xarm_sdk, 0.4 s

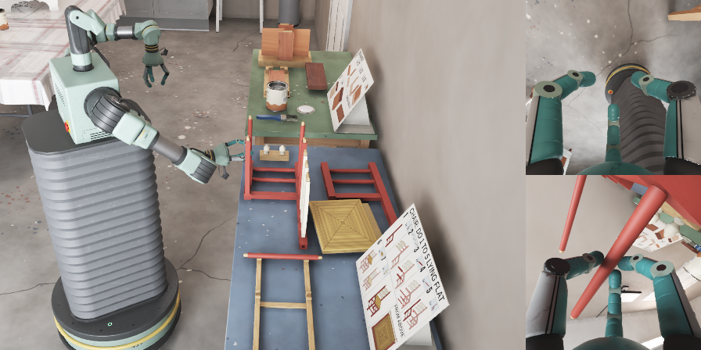R 609 -90 118, 98 -18 4, 18 98 2, 18, tips 0 -23 146, 11 9 143, -11 9 144. L 402 441 253, -1 0 -100, 87 -50 0, 53, tips 0 34 147, 30 -17 146, -30 -17 146. Base. Camera -274 -1742 1244, 42 72 -56, 87 -49 2
right.set_servo_cartesian([609.1, -89.7, 117.7, 28.2, 87.4, 17.6])
right.set_gripper_position(107)
right.move_thumb(0.0, -22.6, 146.5)
right.move_index(10.5, 9.1, 143.0)
right.move_middle(-11.0, 9.3, 143.8)
left.set_servo_cartesian([402.2, 440.6, 253.1, -179.7, 0.2, 59.9])
left.set_gripper_position(315)
left.move_thumb(0.0, 34.5, 146.6)
left.move_index(29.9, -16.9, 146.1)
left.move_middle(-29.9, -16.9, 146.1)
base.move(0.0, 0.0, 0.0)

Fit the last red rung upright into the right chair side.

right.set_servo_cartesian([609.2, -89.7, 117.7, 28.6, 87.4, 18.0])
right.set_gripper_position(237)
right.move_thumb(0.0, -30.4, 146.4)
right.move_index(23.6, 14.3, 146.1)
right.move_middle(-23.9, 14.0, 145.9)
left.set_servo_cartesian([402.1, 440.5, 253.2, -179.7, 0.1, 59.9])
left.set_gripper_position(319)
left.move_thumb(0.0, 34.7, 146.7)
left.move_index(30.2, -17.0, 146.2)
left.move_middle(-30.2, -17.0, 146.2)
base.move(0.0, 0.1, 0.0)
